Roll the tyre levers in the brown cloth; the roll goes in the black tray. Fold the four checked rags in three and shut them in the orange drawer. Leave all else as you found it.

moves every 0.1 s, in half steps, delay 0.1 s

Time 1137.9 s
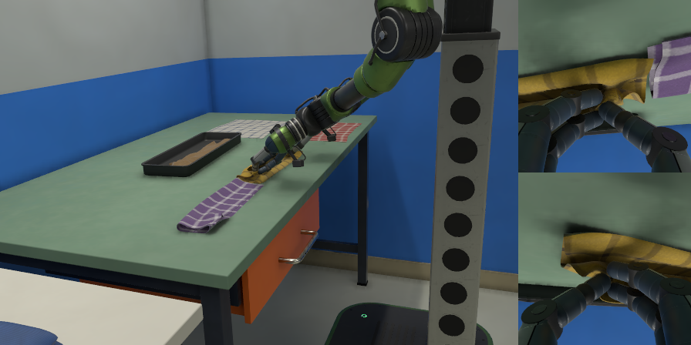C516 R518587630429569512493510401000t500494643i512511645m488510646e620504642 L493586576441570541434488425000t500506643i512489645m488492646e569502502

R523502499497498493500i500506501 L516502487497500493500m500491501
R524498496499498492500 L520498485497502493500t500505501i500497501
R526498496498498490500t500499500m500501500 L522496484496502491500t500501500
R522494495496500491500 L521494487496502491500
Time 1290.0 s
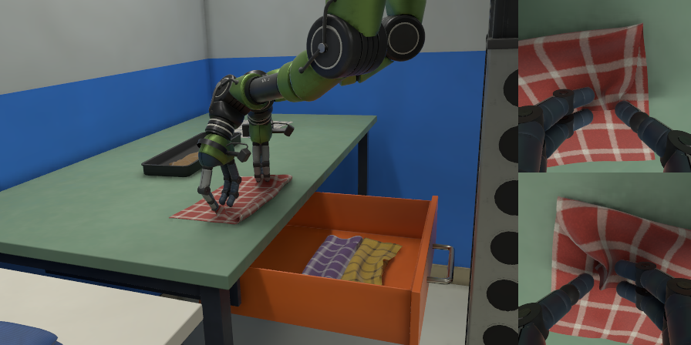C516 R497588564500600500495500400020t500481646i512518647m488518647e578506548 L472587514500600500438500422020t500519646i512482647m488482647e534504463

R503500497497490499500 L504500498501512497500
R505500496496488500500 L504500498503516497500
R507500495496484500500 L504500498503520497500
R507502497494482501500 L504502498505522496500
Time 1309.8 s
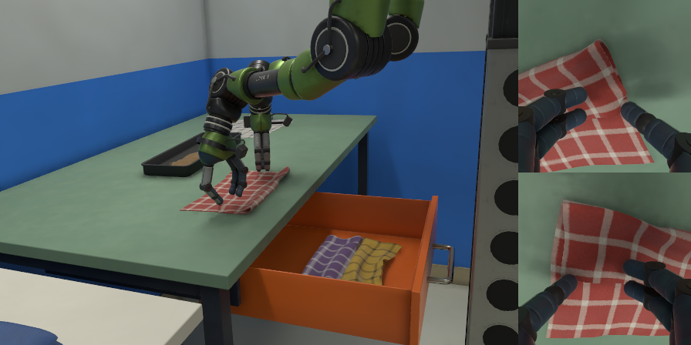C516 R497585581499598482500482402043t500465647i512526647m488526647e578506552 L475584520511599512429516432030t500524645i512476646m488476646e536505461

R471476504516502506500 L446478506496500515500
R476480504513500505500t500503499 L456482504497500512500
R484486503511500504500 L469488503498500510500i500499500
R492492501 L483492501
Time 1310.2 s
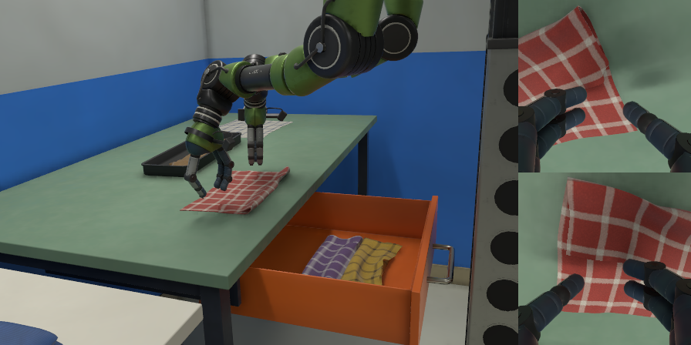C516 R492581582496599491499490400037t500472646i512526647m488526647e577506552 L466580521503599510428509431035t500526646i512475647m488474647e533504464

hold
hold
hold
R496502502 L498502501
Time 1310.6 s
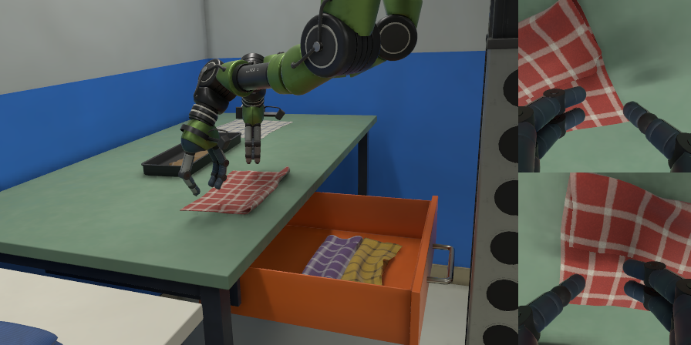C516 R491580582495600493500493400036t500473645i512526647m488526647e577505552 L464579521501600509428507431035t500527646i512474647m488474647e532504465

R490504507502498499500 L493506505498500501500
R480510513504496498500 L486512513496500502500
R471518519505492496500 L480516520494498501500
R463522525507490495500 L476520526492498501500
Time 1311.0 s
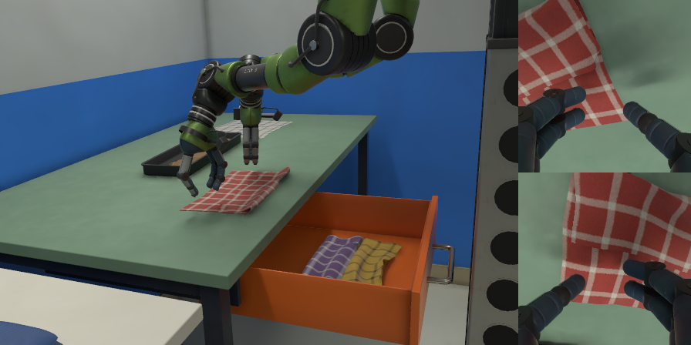C516 R489581584495600494501494400036t500473645i512526647m488526647e575505552 L462581522500600508428506431035t500527646i512474647m488474647e531503466

R460524528507490495500 L473522529491498500500
R460524528507490495500 L473522527491498500500
R463522525507490495500 L474522525491498500500
R469518520507492495500 L480516520494498501500
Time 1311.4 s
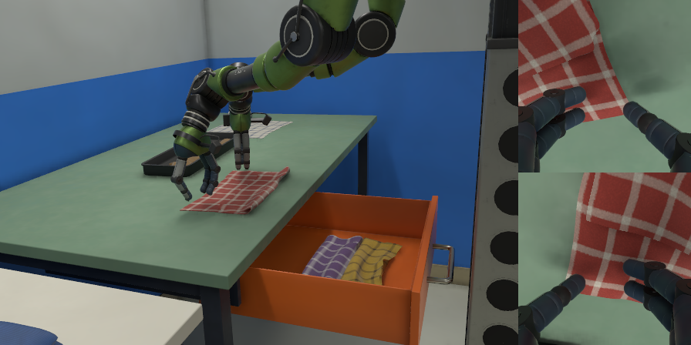C516 R482585588499600497506497400036t500473645i512526647m488526647e566503554 L458585527501600503429503430035t500527646i512474647m488474647e524500474

R480512513 L487512515
R490506507 L494504507498500501500
L499500503498500501500
hold
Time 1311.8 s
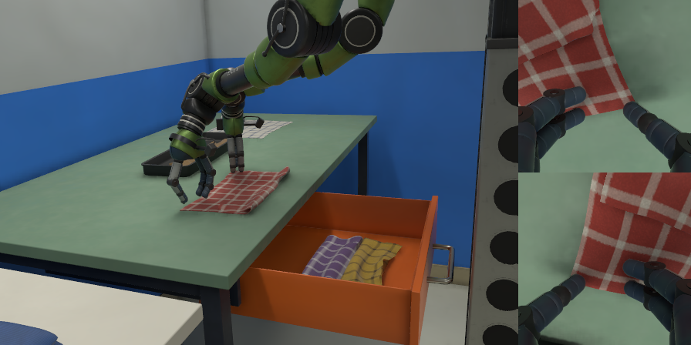C516 R478588591501600499509499400036t500473645i512526647m488526647e559501556 L455587529501600500429501430035t500527646i512474647m488474647e519496480

hold
hold
R500502500 L500504500
R500508500 L500508500
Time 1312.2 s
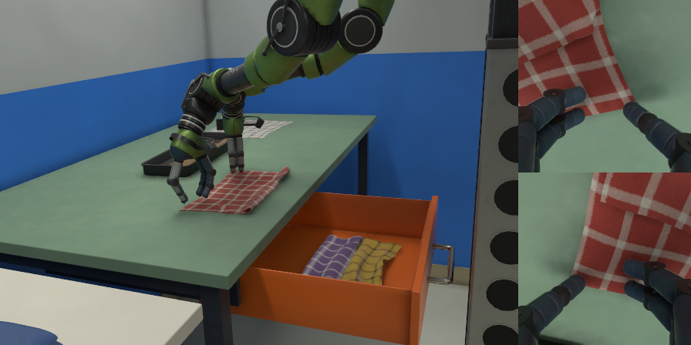C516 R478588591501600500509499400036t500473645i512526647m488526647e559501556 L455587529500600500429500430035t500527646i512474647m488474647e519496481

R502514499 L501516497
R501520497 L501520497
R501518497 L501520497
R501516497 L502514499
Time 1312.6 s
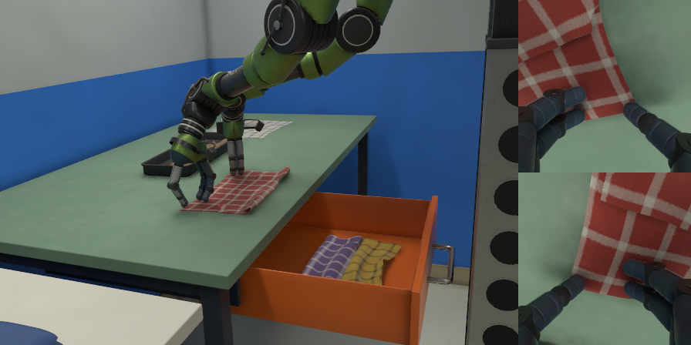C516 R478590591501600499509499400036t500473645i512526647m488526647e558500556 L455589529500600500429500430035t500527646i512474647m488474647e518495482

L502508499
hold
hold
Ri500501500
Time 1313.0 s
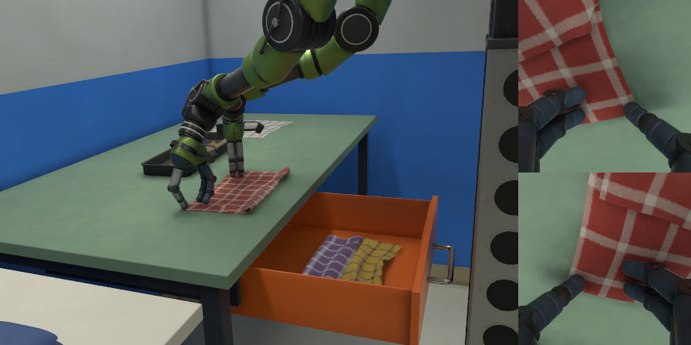C516 R478591591500600499509499400035t500473645i512525646m488525646e557500556 L455591529500600500429500430035t500527646i512474647m488474647e517494483

Lt500501500
Rm500502501 Lm500499500
hold
Ri500501501 L502504499
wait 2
Rt500500501
Ri500502501
Rm500502501
Rm500502501
Rt500499500 Li500499500
Rm500502501
Rt500505500i500496500m500497501 Lt500497500i500504500m500503500
Ri500495500m500495500 Lt500495500i500505500m500504500
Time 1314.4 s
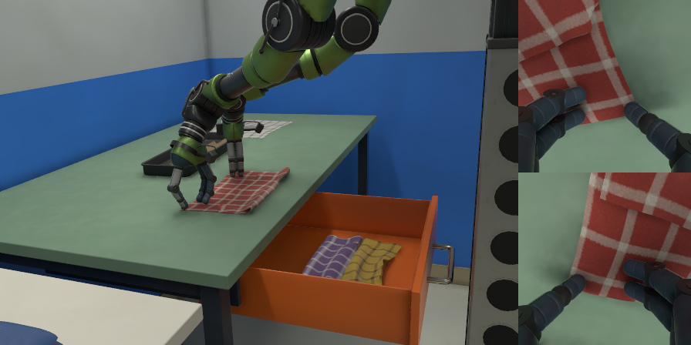C516 R478591591500600499509499400035t500473646i512526647m488526646e556500556 L455591529500600500429500430036t500527645i512474647m488474646e517494484

Rt500506500i500495500 Li500505500m500504500
Rt500506500i500494500m500495500 Lt500496500i500505500m500504500
Rt500506500m500495500 Lt500496500i500505500m500505500
Rt500506500i500494500m500495500 Lt500496500i500506500
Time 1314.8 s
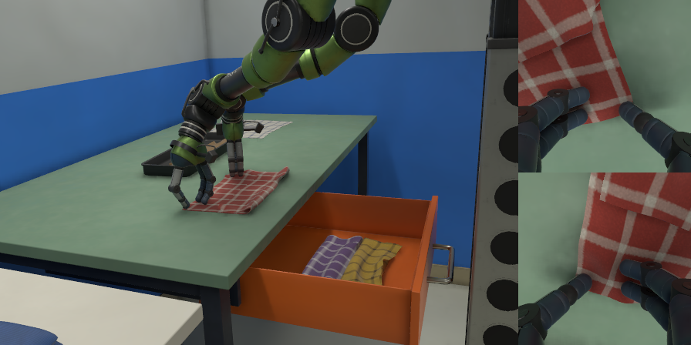C516 R478591590500600499509499400025t500480646i512522647m488522647e556500556 L455591530500600500429500430027t500522645i512478647m488477647e516494484

R504504500t500506500i500499500m500495500 Lt500496500m500505500
Rt500506500m500494500 Lt500496500i500502499m500505500
R505506502t500506500m500494500 Lt500496500m500505500
Rt500506499m500499499 Lt500496500m500505500
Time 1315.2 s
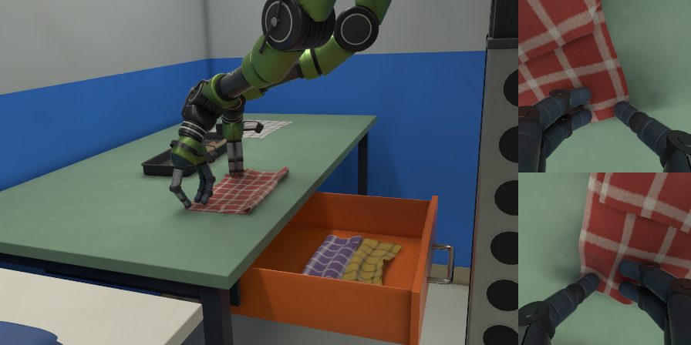C516 R478591590500600499509499400016t500487646i512522647m488520647e556500556 L455591530501600500429501430020t500517645i512479647m488481647e516494484

Rt500506499 Lt500496500m500501500
R504506500t500506500 Lt500496500
Rm500499500 Lt500496500
R504506500502498499500t500505500i500499500m500500501 Lt500496500
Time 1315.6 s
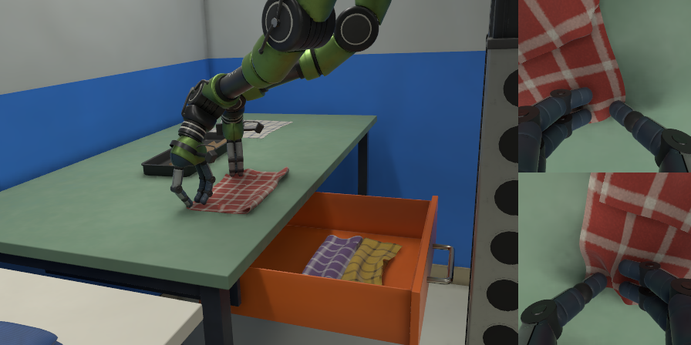C516 R478591590500600499509499400010t500494646i512522647m488521646e556500556 L455591530500600500429501430015t500513645i512480646m488480647e517494484

Rt500504498i500496499m500497499 Lt500496500m500501500
Rt500510494i500489497m500490497 Lt500495500
Rt500515490i500484495m500485495 Lt500495500
Rt500515491i500485495m500484495 Lt500495500
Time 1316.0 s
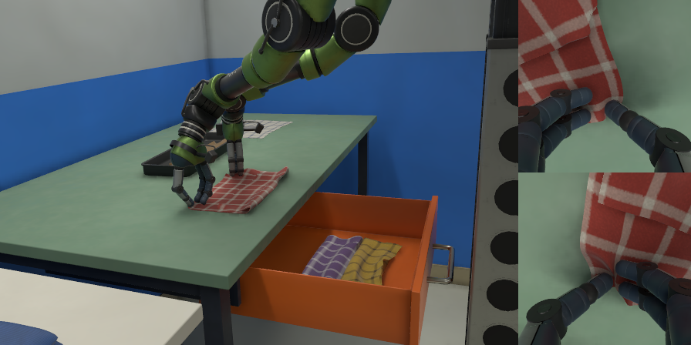C516 R478591590500600499510499401001t500500643i512517646m488520646e556500556 L455591530500600500429500430011t500508645i512480646m488480647e517494484

Ri500488496 Lt500495500m500501500
Rt500513493 Lt500499500
R504506500m500486496 Lt500494497i500506499m500508498
Lt500488493i500512497m500514496
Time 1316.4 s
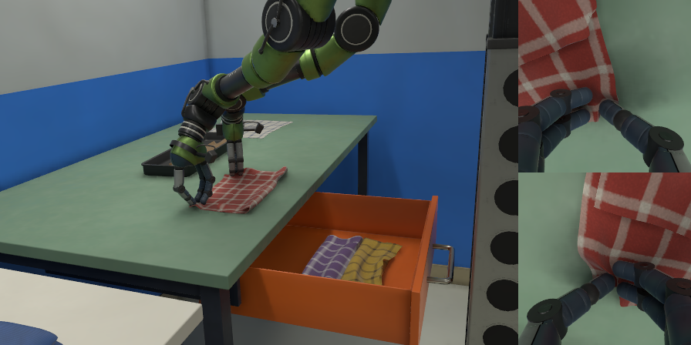C516 R478591590500600499510499401000t500501643i512516645m488519645e557500556 L455591530500600500429501430005t500503645i512481646m488480647e517494484

Lt500484490i500515495m500517494
L503504497m500515495
Lt500492496m500513496
R506506499 L503504497t500494497
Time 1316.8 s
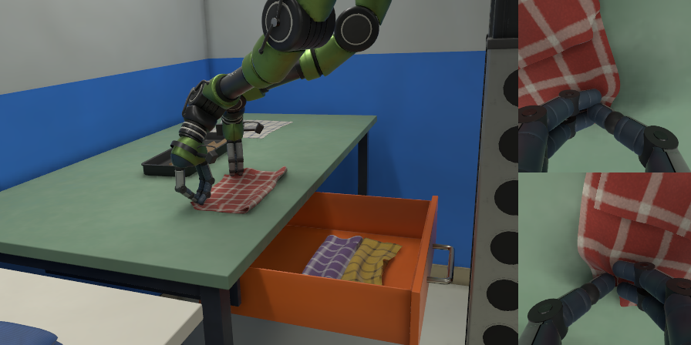C516 R478591590500600499510499401000t500501643i512516646m488519646e557500556 L455591530500600500429501430000t500493639i512488644m488485645e517494484

Lm500512496
R506506498 Lt500493496i500509497m500513495
L503506497
hold
hold
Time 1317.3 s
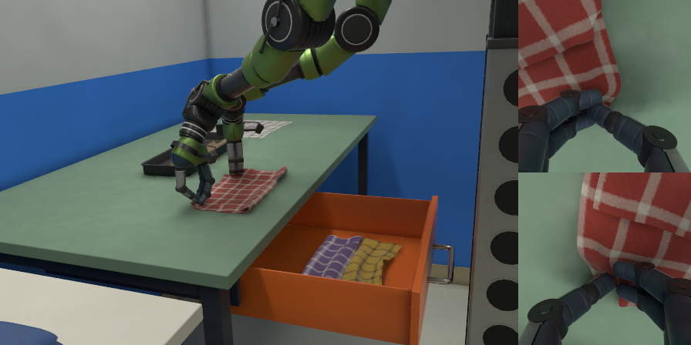C516 R478591590500600499510499401000t500501643i512516646m488518645e557500556 L456591530500600501429501430000t500493640i512489644m488486645e516493484

R506506498 Lm500512496
L503504497
hold
hold
R506506498 L503504497
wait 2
L503504497
hold
R504506498
hold
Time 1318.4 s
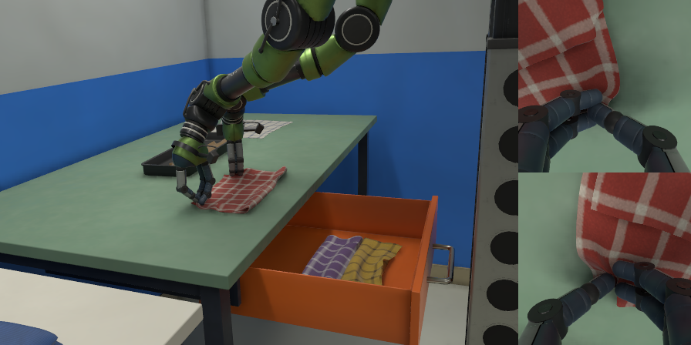C516 R478591590500600499510499401000t500501643i512516645m488517645e557500556 L456591531500600500429500430000t500493640i512489644m488488645e516493485

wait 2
R506502498500502500500 L505500496501500502500
R507498497499502503500 L507494495503498503500
R511490495497504508500 L508486494509498505500
R515478494496506515500i500488496 L513476494514498507500m500511496
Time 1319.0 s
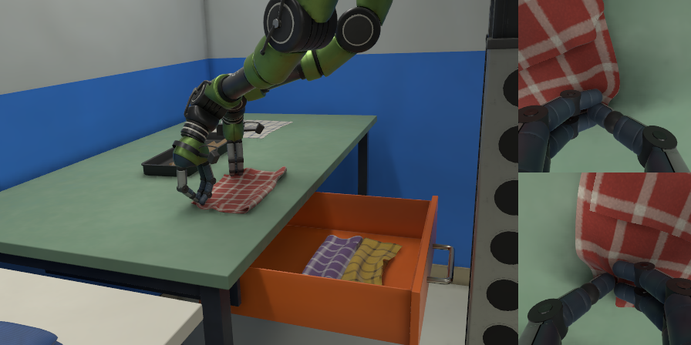C516 R478591589499600499509499400000t500502643i512516645m488514645e557500556 L456591530499600501429501429000t500493640i512489644m488488645e517494484

R518464492495506524500t500512493i500488496m500490497 L520464491521498513500t500492495
R526458491497506532500i500487496 L528456488526498519500
R536458488497504538500 L535456485528498525500
R542462486501502541500t500512493i500487495 L541460484530498528500
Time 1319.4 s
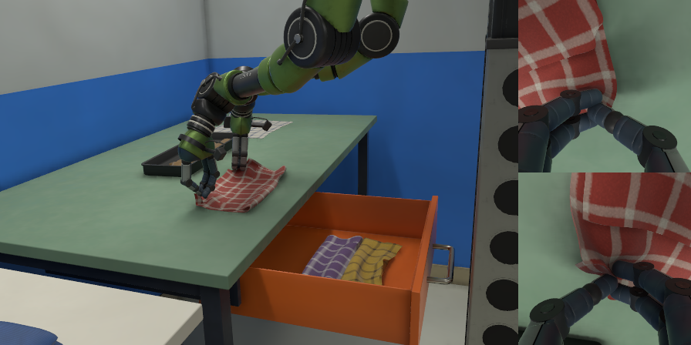C516 R481585588483598496506497400000t500503642i512515646m488511645e573505553 L460585529490598515430504429000t500493640i512489644m488489645e529502469

R548468486503502542500 L545468483528498534500
R557478486507502541500m500490496 L549476483526498535500
R555484485510502544500i500487495 L553484481523498538500
R557492482514502542500 L557492482521498539500
